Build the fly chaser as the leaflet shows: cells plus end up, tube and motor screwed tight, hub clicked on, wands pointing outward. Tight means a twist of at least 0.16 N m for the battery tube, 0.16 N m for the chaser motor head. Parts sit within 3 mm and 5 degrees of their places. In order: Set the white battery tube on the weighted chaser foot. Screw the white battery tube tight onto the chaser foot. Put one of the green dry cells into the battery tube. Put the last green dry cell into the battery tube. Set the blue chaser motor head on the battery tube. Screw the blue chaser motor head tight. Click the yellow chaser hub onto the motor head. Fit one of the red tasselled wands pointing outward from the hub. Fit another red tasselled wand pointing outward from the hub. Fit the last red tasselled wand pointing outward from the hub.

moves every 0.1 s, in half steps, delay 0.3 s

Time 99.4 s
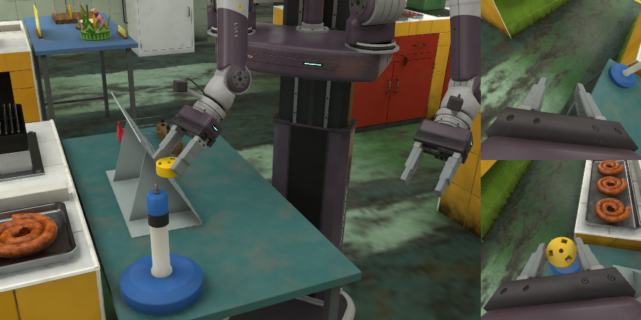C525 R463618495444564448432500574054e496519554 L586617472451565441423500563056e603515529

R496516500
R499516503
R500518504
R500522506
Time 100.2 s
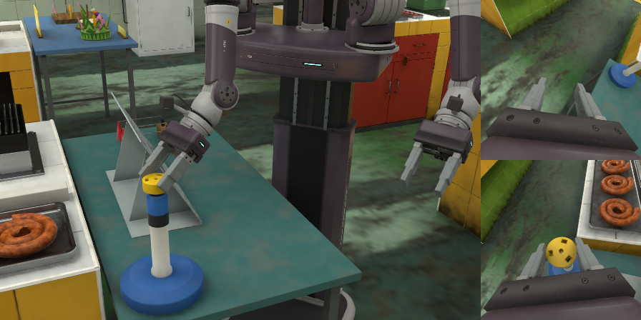C525 R458625490444564447432501573054e491526551 L586617472452565441423500563056e603515530

hold
hold
R501510508
R499500509
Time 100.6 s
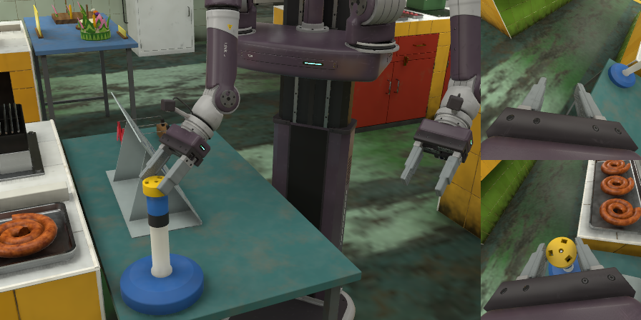C525 R458626490443562446432501573054e492529550 L586617472451564441423500563056e603516529

R501496508
R501490508
hold
hold
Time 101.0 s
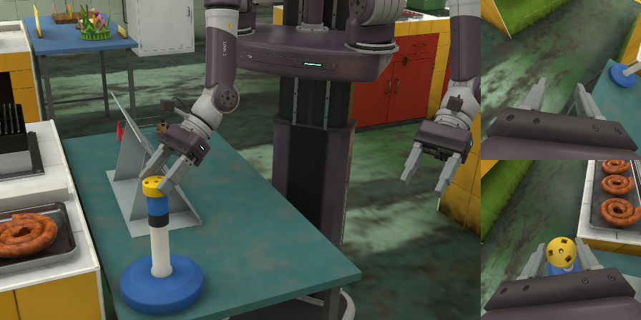C525 R458626490444563447432501573054e492528550 L586617472452565441423500563056e603516529

hold
R500490506500500500530
hold
hold
R499500503
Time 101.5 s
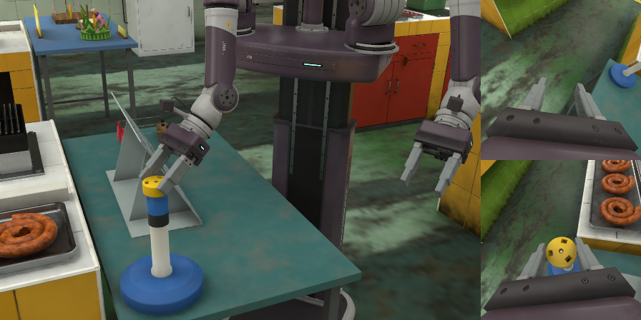C525 R458626490444564447432501573054e492527551 L586617472452565441423500563056e603515530

R509490512499500498500
R531472531496500495500
R528462560496508489467
R500468587499520481500
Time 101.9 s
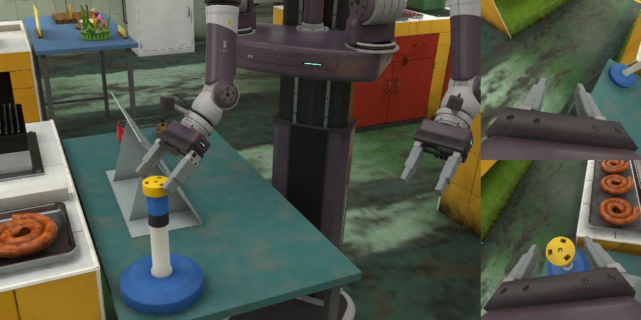C525 R458625490444564447432501573084e492526551 L586617472451564441423500563056e603515530

R468480604504530477500
R446490609508536476500
R441494611511538477500
R441496611511540479500
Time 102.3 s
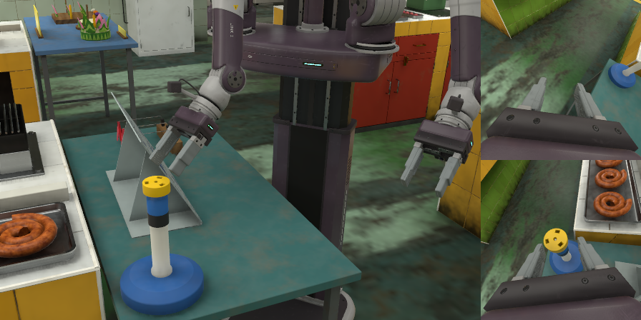C525 R463620498446566448435506575064e493517557 L586617472451564441423500563056e603515530

R444496614511542479500
R445496616511544477500
R449494617509548478500
R452496618508550476500
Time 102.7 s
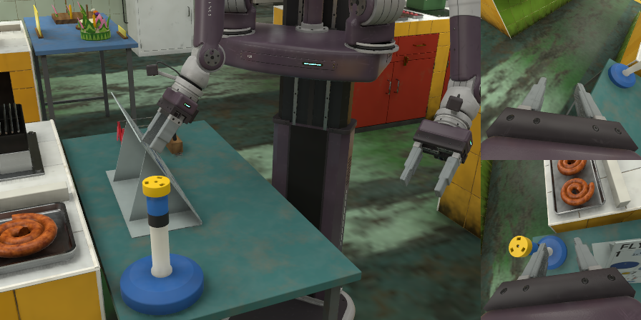C525 R453618520447577465456511589051e485508565 L586617472451565441423500563056e603516529

R456498618508554476500
R459500620507556474500
R463502620507560474500
R468502621505564473500
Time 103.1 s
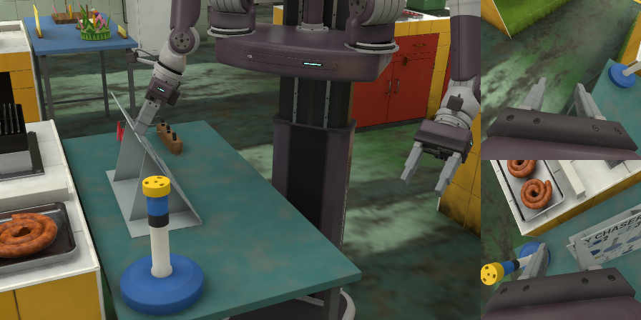C525 R442617543453587485488510599051e475501573 L586617472451564441423500563056e603516529

R474504620504566471500
R478506621502570471500
R486508618502570471500
R491510614502570471500
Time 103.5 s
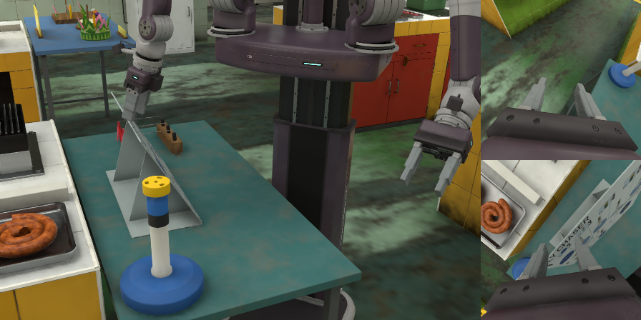C525 R433617570472596507534504594051e461495579 L586617472451564441423500563056e603516529

R494514611501570474500
R498516610497574475500
R500518611493576481500
R502522610493576492500
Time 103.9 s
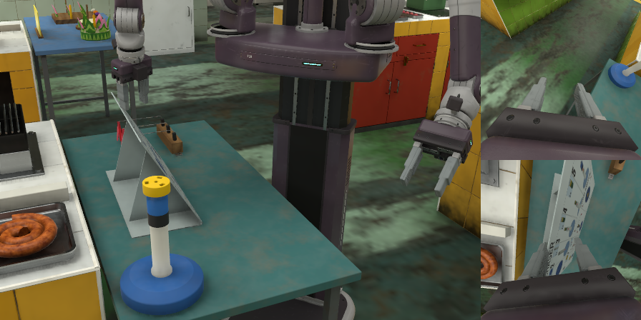C525 R429618593498599515574492567051e441494591 L586617472451564441423500563056e603516529

R502528610494576500500
R505532607494574502500
R509538605496572501500
R513544604500568500500
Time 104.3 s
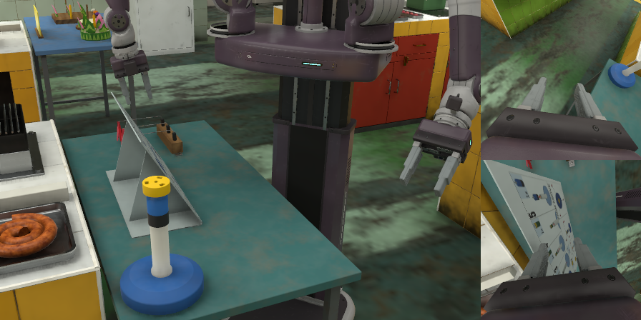C525 R429622613516598507594482528051e431498614 L586617472451564441423500563056e603516529

R516550601504564500500
R520558599508560504500
R523564596509556507500
R525568591511552507500
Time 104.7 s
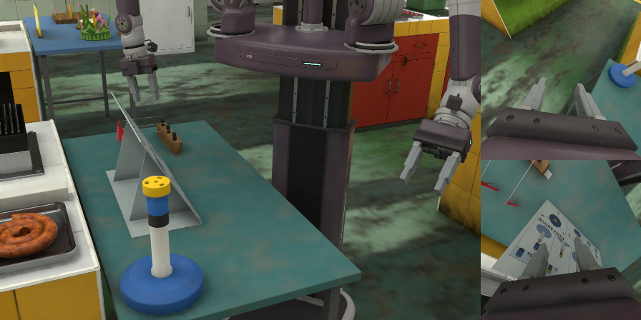C525 R430631638516598493594483472051e430506639 L586617472451564441423500563056e603516529

R525570587511548507500
R526574582511546507500
R525574578512544504500
R525572574515540499500
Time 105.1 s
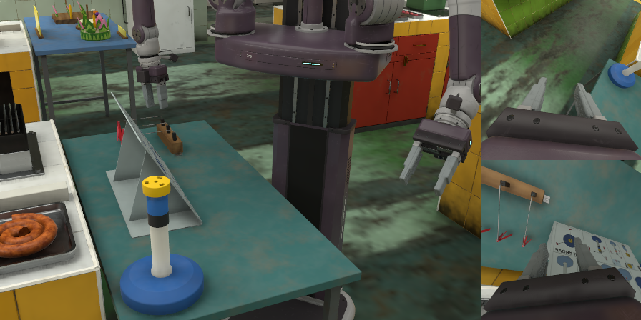C525 R434642656511599492579486440051e434518659 L586617472451564441423500563056e603516529

R523566568516536496500
R518552561518528496500
R514536544514522497500
R507518525
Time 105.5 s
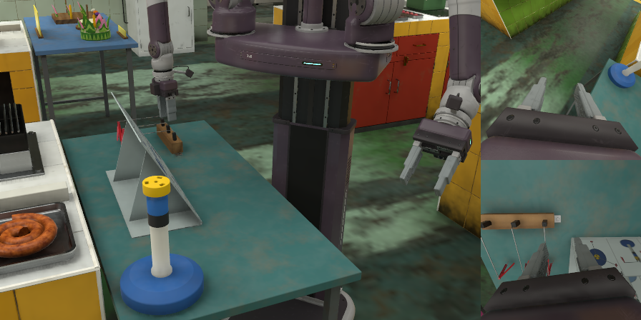C525 R440659674506600495553493415051e442533673 L586617472451564441423500563056e603516529

R502506510
hold
hold
hold
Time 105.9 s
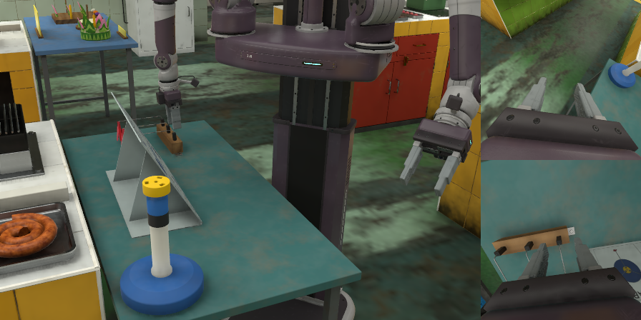C525 R443668683508600502539499408051e447543673 L586617472452564441423500563056e603516529

hold
hold
hold
hold
R501500497
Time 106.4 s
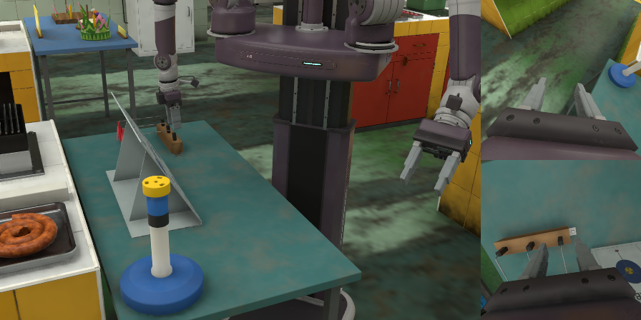C525 R443668683508600503539500408051e448543672 L586617472452564441423500563056e603516529

hold
R501498497
R501498497
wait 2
R500516500
R497546499
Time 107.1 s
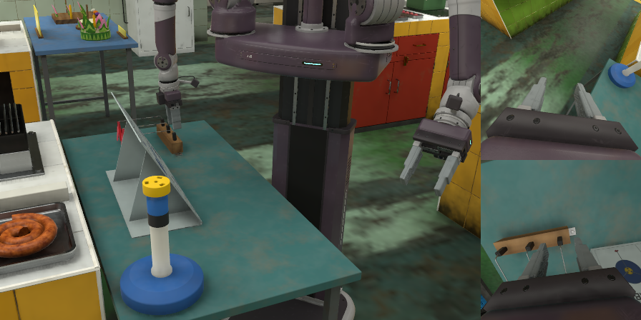C525 R444668683508600503539500408051e448543672 L586617472452564441423500563056e603516529

R497560499
R497556499
R496538501
R498516501501498502500
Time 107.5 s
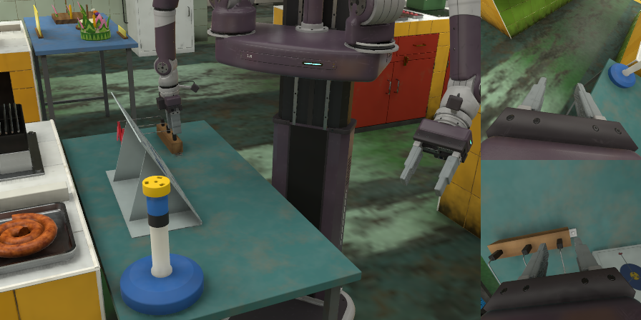C525 R443674683508600502539499408051e447547672 L586617472451564441423500563056e603516529

hold
R500498500501500502460
R500498500500500500460
R500498500500500500463
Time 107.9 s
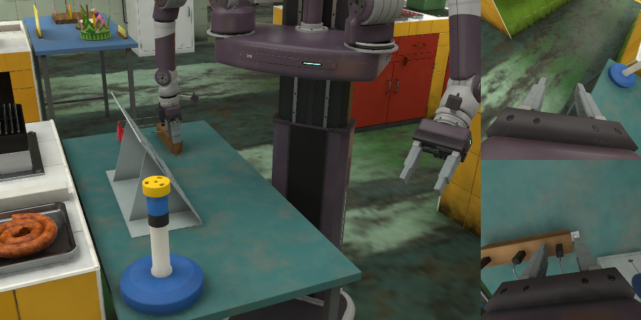C525 R443681683507600502540499408051e447556672 L586617472452564441423500563056e603516529

hold
hold
hold
R501476497
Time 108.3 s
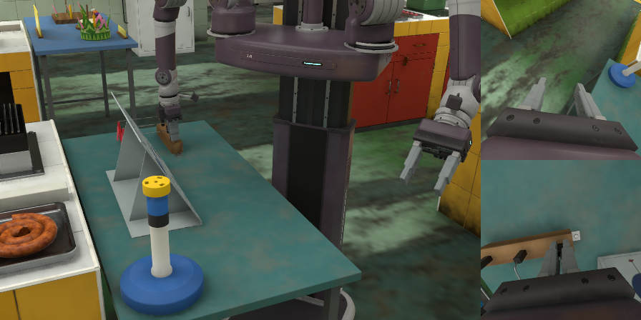C525 R443681683507600503539500408011e447556672 L586617472452564441423500563056e603516529

R501452497
R501428497
R501414497
R499398496
R492390490
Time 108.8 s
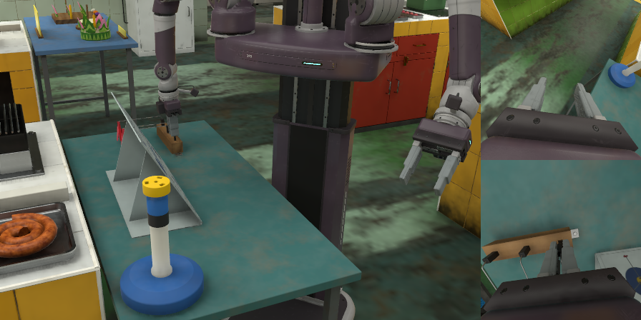C525 R443676683507600503539500408011e447551672 L586616472452564441423500563056e603516529

R481392473
R468402454
R456416437498502501500
R449428425
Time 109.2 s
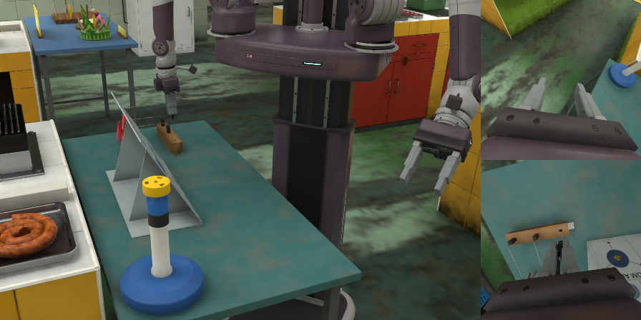C525 R442656683507600503539501408011e447531671 L586617472452564441423500563056e603516529

R445436416498502501500
R446442411
R449446408498502501500e470450426
R454448404
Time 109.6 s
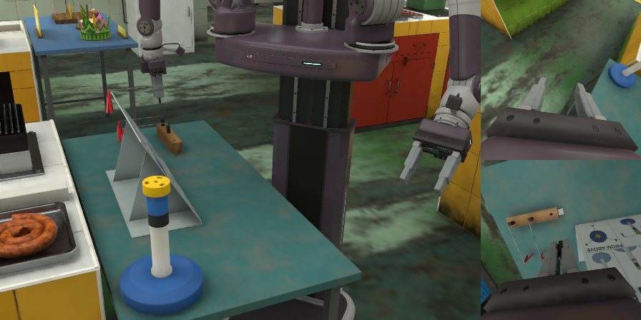C525 R433638671506600503539501408011e442514660 L586617472452564441423500563056e603516529

R457452401496502501500
R462458397496502501500
R466458395
R473462393498502501500
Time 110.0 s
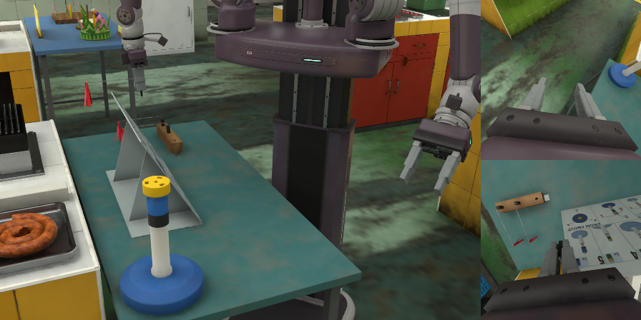C525 R421625650506600503537501407011e436503643 L586617472451564441423500563056e604515529

R476466389
R482468387497502503500
R488472385
R494474385
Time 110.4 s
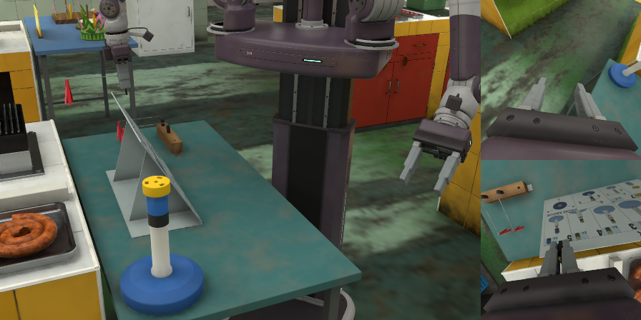C525 R415617629505600503536501407011e435496626 L586617472452565441423500563056e604515529

R498478384496502501500
R504482383
R511484385
R517486385498502501500
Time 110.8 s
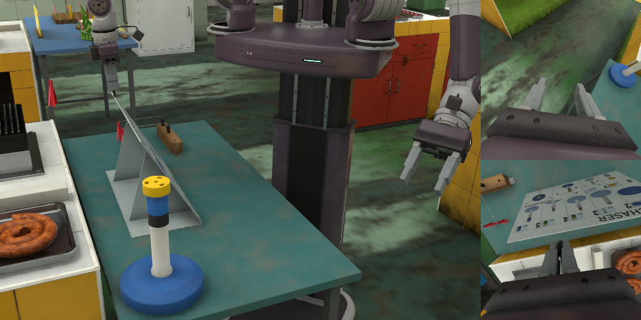C525 R412612605504600503535501406011e438492610 L586617472452565441423500563056e604515529

R522488385
R528492385
R533492386496502501500
R538494388
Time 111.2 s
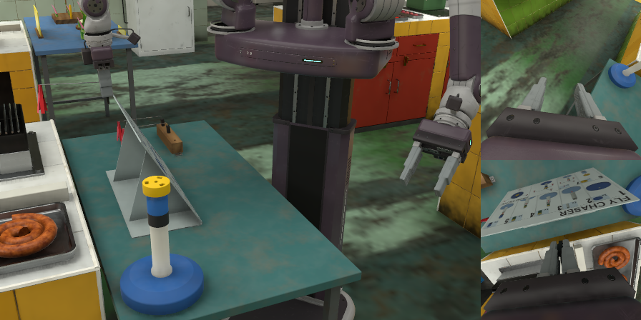C525 R415609581503600502533501406011e442491595 L586617472452565441423500563056e604515529

R541496391
R546498394498502501500
R550500394
R556502396
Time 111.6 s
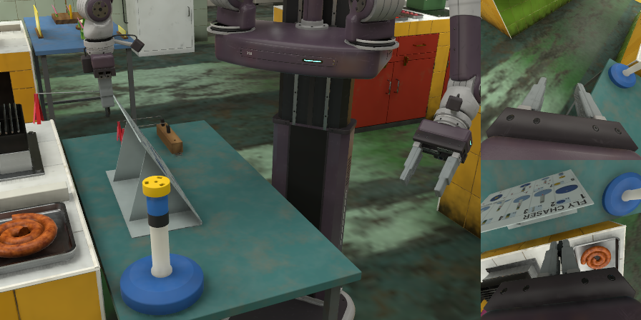C525 R420608561502600502533501405011e448492582 L586617472452565441423500563056e604515529

R559502399496500501500
R561500401496502501500
R567502403
R567504403
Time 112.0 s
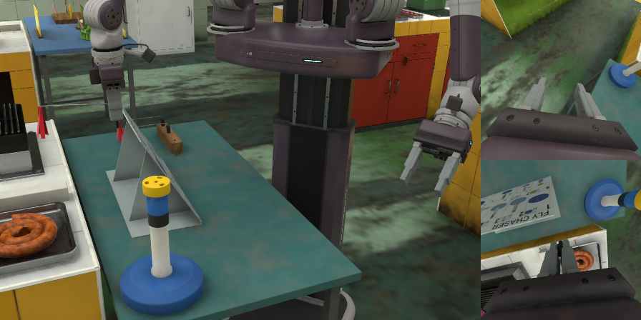C525 R430608539502600502532501405011e455495569 L586617472452565441423500563056e604515529

R564510402
R557514400498502501500
R547520402
R538524405
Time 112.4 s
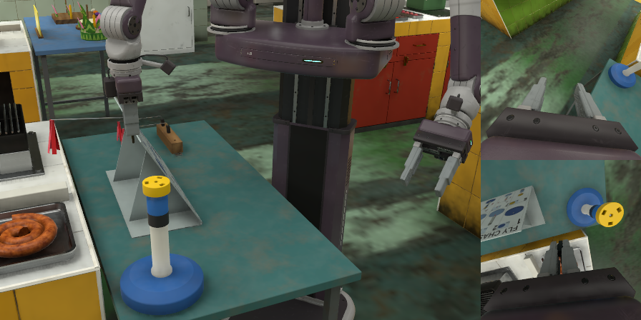C525 R445609516501600501531501405011e463500558 L586617472452565441423500563056e604515529

R529522421
R520518444
R509508471
R503502490
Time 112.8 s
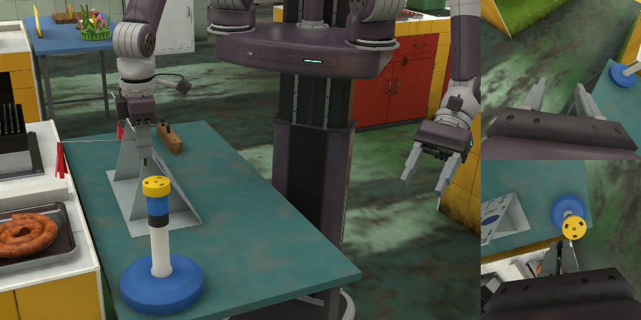C525 R454613496501600502530502405011e470511547 L586617472452565441423500563056e604515529

hold
hold
hold
hold
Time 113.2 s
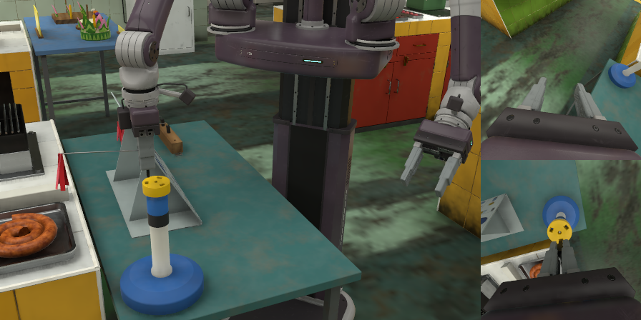C525 R456615490501600501530500405011e471518544 L586617472451565441423500563056e604515529

hold
hold
hold
R498498505
R496498506
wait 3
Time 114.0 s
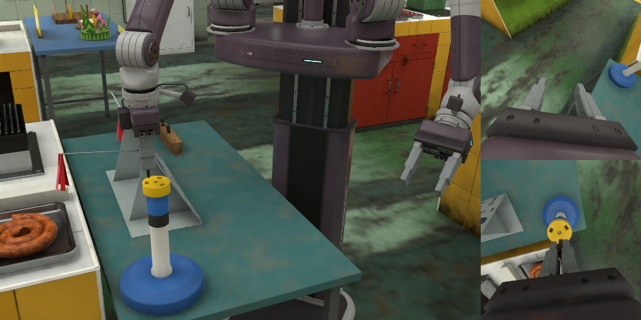C525 R456615490501600500530500405011e471518544 L586617472451564441423500563056e604515529

R497504503
R494510502498500501500
R494514502
R496514501
R499518503
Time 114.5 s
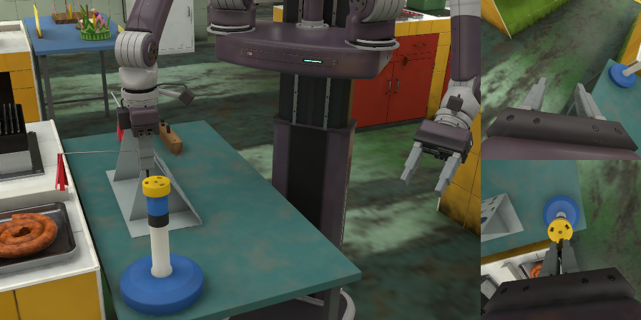C525 R455615490501600501530500405011e471518544 L586617472451565441423500563056e604515529

R501520502
R501522504
R500522504
hold
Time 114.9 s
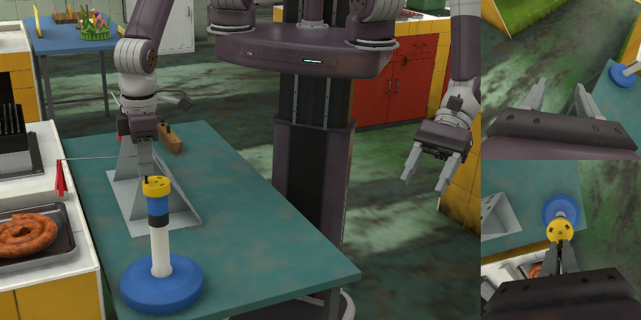C525 R455619490500600500530500405011e471520543 L586617472451565441423500563056e604515529

R498504505
hold
hold
R500498504500500500515
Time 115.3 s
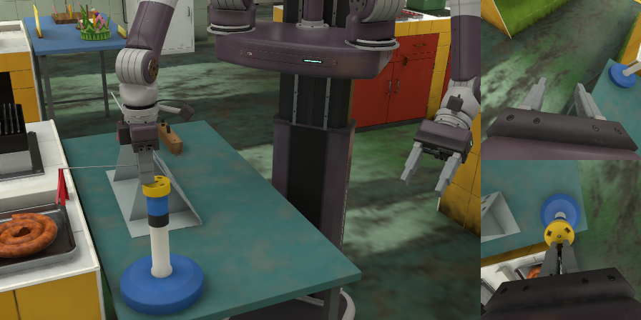C525 R455623490500600500530499405011e470523542 L586617472451565441423500563056e604515529

hold
hold
R499498503
R499480503
R498446501498500501500
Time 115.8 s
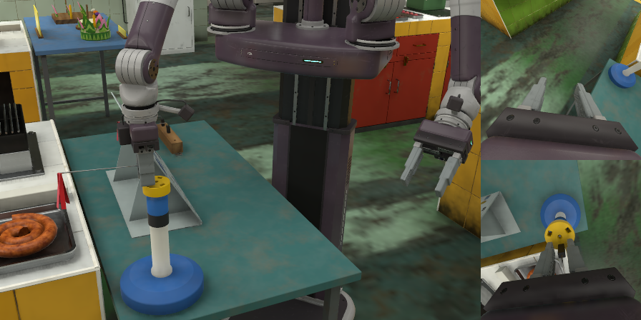C525 R455623490500600499530499405026e470523542 L586617472451565441423500563056e604515529

R492428518498506501526
R479434553500514500500
R465454585502522499500
R456474601502528499500
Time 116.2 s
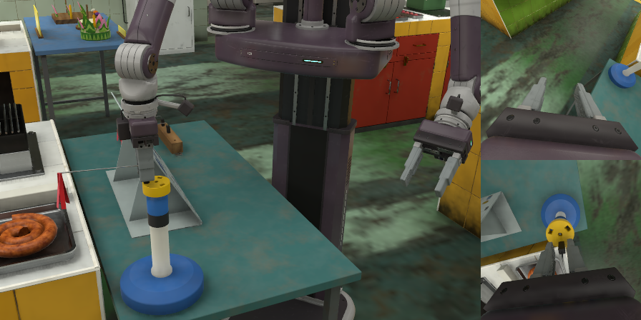C525 R455619490500600499530499405026e471520543 L586617472451565441423500563056e604515529

R453490609502530499500
R453496611503530501500
R454496613503532501500
R456496612503534501500
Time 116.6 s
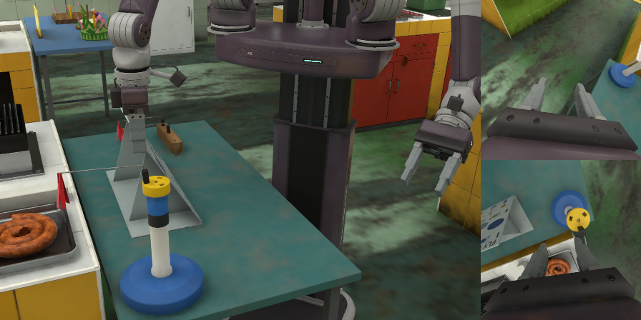C525 R449609504500600499516499401052e467505552 L586617472451564441423500563056e604515529

R456496612503536501500
R459498613503538501500
R462498616503540501500
R464500616503544501500
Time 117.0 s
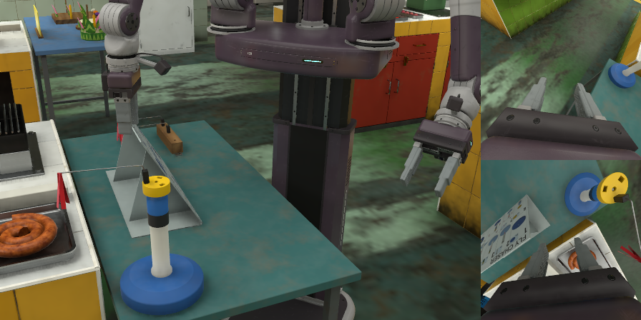C525 R440608524500600499497499400052e461496563 L586617472451564441423500563056e604515529

R464502616503546501500
R466504617503548501500
R471504617503550501500
R473508617503552503500
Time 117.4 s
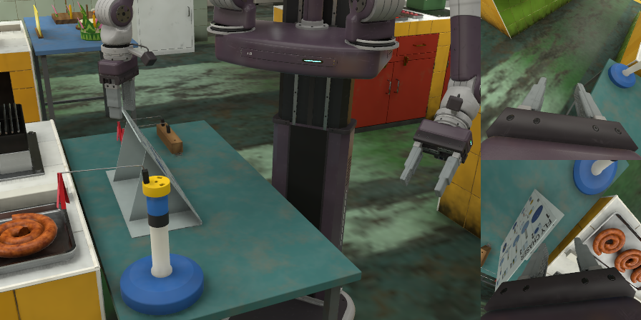C525 R431608550499600500466499406052e455491575 L586617472451564441423500563056e604515529

R474510616503554503500
R480512618503556501500
R482514620503558501500
R486518618504558500500
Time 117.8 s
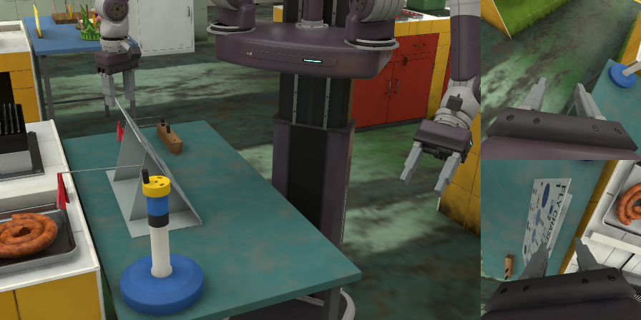C525 R426609570499600500439499421052e449489588 L586617472451564441423500563056e604515529

R488520617504560500500
R492522618505560502500
R496526617505560502500
R500530615504558500500
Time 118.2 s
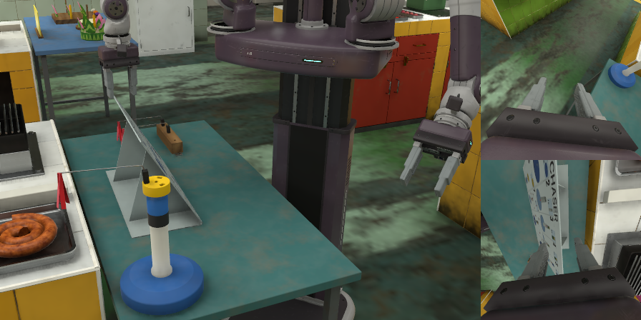C525 R421613597499600502410500455052e443490602 L586617472451564441423500563056e604515529

R502534614504558500500
R505536613504558500500
R507540612504556500500
R511542611504552499500
